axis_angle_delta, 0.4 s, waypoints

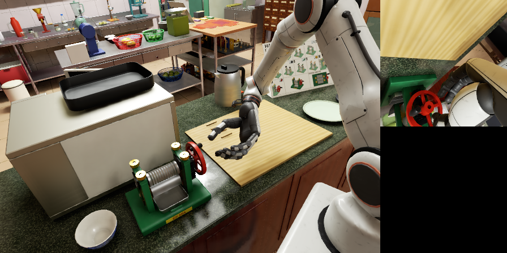R 491 -78 130, 29 96 -1, -68 20 -70, 37, tips 22 37 177, 30 95 178, 6 95 178, -18 96 172, -39 99 156. Base. Camera 124 412 626, 58 -59 -56, -75 -66 -9

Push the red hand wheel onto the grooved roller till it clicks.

position: -1.0 -3.1 3.6; rotation: 0.59 -0.76 0.27 0.2; gripper: 3.6; thumb: 0.0 0.0 0.0; index: 0.0 0.1 0.0; middle: 0.0 0.0 0.0; ring: 0.0 -0.1 0.0; little: 0.0 0.0 0.0
base: 0.0 0.0 0.1
